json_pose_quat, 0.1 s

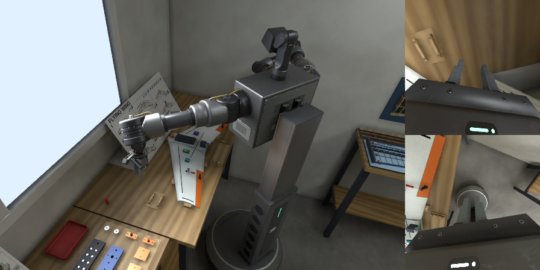R 402 -285 171, 0 0 -100, -37 -93 0, 12. L 322 590 99, -2 11 -99, 98 17 0, 39. Base. Camera -619 877 1116, 63 -46 -62, -56 -83 4
{"right": {"position": [0.402, -0.285, 0.171], "rotation": [0.000, -0.982, 0.187, -0.001], "gripper": 0.012}, "left": {"position": [0.322, 0.590, 0.099], "rotation": [0.043, -0.642, -0.765, -0.035], "gripper": 0.039}, "base": [0.000, 0.000, 0.000]}

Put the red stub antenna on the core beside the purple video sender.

{"left": {"position": [0.313, 0.649, 0.099], "rotation": [0.031, -0.590, -0.806, -0.025]}}
